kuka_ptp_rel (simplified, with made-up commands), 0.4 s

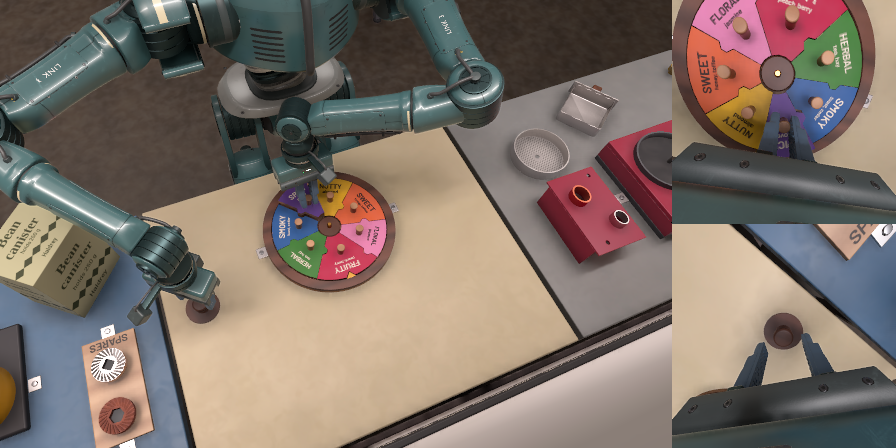R joints 87 68 -104 109 -97 74 83, 410 -328 55, 0 0 -100, -65 -76 0, 48. L joints 86 -1 -108 115 -112 82 -58, 283 -57 50, 21 1 -98, 4 -100 0, 14. Torso joints 434. Base. Camera 753 -209 871, -42 20 -88, 38 93 3

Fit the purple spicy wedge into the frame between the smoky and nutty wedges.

L: PTP_REL {A1 -1.14, A2 -0.22, A3 -1.55, A4 -0.83, A5 -1.72, A6 -1.08, A7 0.12}
L: GRIP(0.0)
